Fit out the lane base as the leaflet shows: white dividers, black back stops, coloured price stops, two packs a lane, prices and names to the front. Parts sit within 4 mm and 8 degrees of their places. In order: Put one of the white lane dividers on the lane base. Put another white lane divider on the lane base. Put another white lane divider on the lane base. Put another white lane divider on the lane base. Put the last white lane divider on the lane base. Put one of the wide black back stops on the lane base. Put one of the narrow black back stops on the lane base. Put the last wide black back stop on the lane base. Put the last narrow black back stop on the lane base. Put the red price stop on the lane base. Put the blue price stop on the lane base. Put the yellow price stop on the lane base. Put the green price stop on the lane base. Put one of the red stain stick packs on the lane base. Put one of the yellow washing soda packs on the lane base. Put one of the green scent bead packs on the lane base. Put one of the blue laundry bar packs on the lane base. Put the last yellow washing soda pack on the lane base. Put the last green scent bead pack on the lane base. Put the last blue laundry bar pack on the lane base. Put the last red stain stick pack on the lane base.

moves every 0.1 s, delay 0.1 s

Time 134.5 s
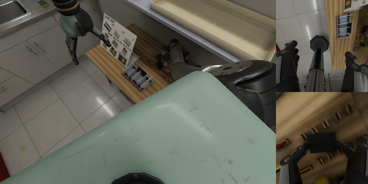C566 R556697407478597496477499597073t500454645i523601630m500544647r477602629e553611324 L452578329500600501585500552126t500576645i523426647m500426647r477426647e414492263 E469566

Rt500504500i500499500m500490499r500497503
Rt500509500i500496503m500484499r500494505
Rt500511499i500494505m500483498
Rt500513499i500494504m500483498r500494505
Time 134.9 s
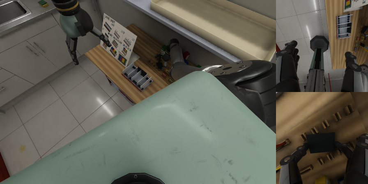C566 R556697407478597496477498597070t500454645i523596635m500542646r477599632e553611324 L452578329500600501585500552126t500576645i523426647m500426647r477426647e414492264 E469566

Rt500513499i500496503m500483498r500494505
Rt500513499i500497502m500483498r500493505
R499499498r500493505
R499496498r500493504
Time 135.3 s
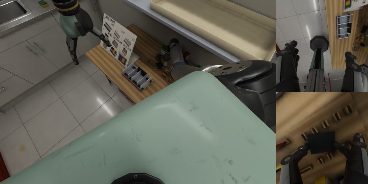C566 R556697407478597497477498597063t500457645i523589640m500538646r477592638e553611324 L452578329500600501585500552126t500576645i523426647m500426647r477426647e414492264 E469566

R499493498i500501499m500482497r500493504
R500490498
R500487497i500502499r500494503
R499485497
